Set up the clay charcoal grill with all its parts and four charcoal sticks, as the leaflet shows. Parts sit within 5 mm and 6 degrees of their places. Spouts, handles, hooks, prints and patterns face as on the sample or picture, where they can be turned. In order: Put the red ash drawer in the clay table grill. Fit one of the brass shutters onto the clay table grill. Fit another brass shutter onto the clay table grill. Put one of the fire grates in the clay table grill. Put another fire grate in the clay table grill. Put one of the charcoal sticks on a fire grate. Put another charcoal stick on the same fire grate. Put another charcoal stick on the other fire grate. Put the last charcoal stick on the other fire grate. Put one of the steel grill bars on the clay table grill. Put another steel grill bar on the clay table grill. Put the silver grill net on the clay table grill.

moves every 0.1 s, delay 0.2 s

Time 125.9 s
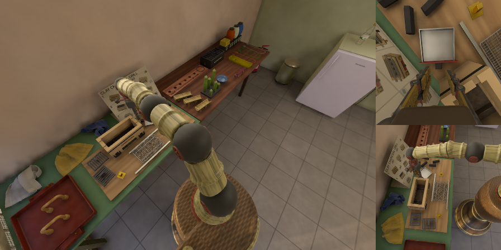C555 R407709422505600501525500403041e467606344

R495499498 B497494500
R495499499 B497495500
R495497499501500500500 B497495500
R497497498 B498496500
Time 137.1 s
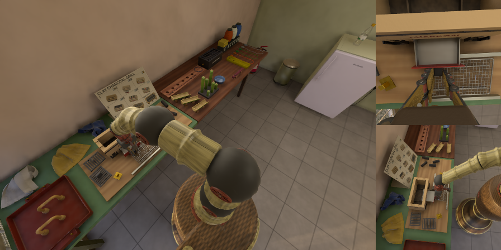C555 R409720357497600503566500575022e476583308

R493498507
R493498507501500501500
R492499508501500502500
R489499510501500502500
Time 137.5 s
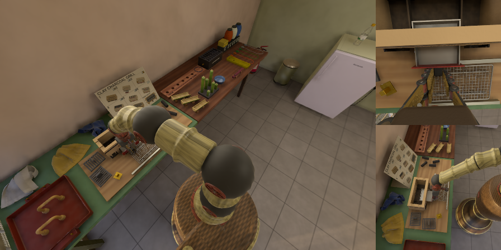C555 R406720360497600503566500575022e474585310

R487500512501500502500
R486500513
R488500511
R493500507
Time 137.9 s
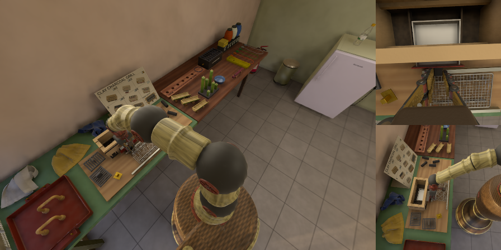C555 R401721365495600504566500575022e471587312

R496500504
hold
hold
hold
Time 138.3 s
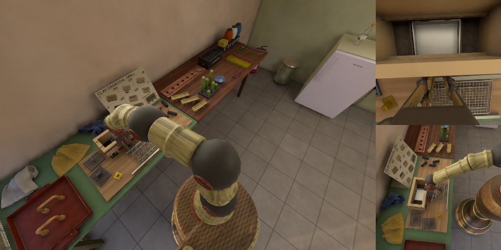C555 R397721368495600505566500575022e469589315

R501498500
hold
hold
hold
hold
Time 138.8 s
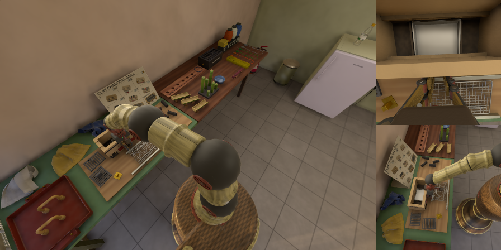C555 R398721368495600504566500575022e469589315

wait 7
R501498500500500500513
hold
hold
hold
hold
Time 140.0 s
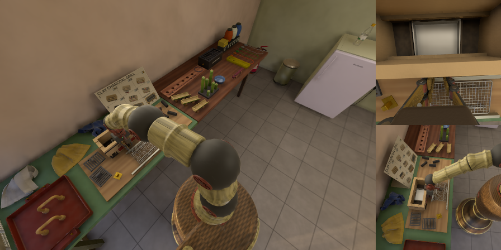C555 R398721368496600504566500575022e469589315

hold
hold
hold
hold
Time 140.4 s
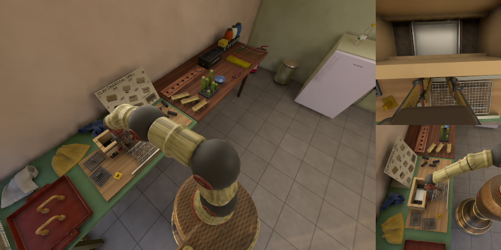C555 R398721368495600504566500575035e469589315

R502497499
R504494498
R506489499500499500500
R508485500501497499500
R512484503501494498500
R516485505502491496500
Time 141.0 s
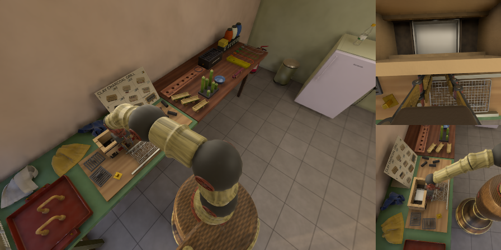C555 R399719367495600505565500576035e470588314

R520488510503487495500
R523492512503484494500
R524495514503483493500
R524496515503482492500
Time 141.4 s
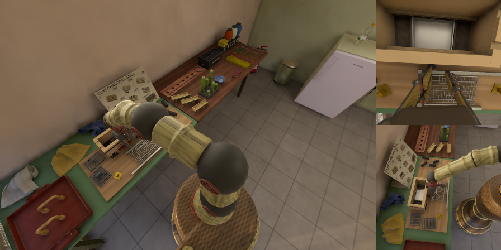C555 R404714369499600507555494583035e473584313

R525496515503482491500
R525495515503482491500
R525495515502482491500
R525495515502483491500
